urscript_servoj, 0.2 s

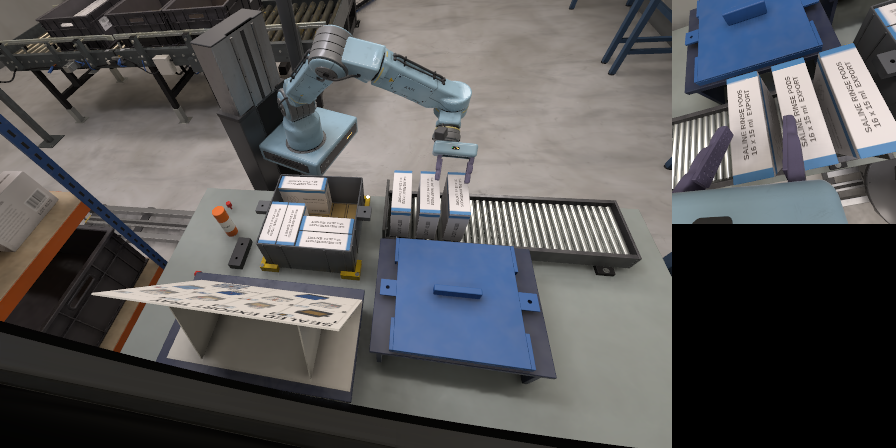R joints 32 45 48 92 -120 98 -91, 648 -167 199, 21 -78 -59, -96 -28 3, 61. Torso joints 445. Base. Camera 773 -769 813, -38 46 -80, 85 51 -12
servoj([0.5509, 0.7792, 0.8410, 1.6111, -2.0894, 1.7094, -1.5847])
rq_move(38)
set_torso([0.445])
set_base([0.000, 0.000, 0.0000])

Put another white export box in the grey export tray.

servoj([0.5481, 0.7918, 0.8486, 1.5911, -2.0982, 1.6591, -1.5971])
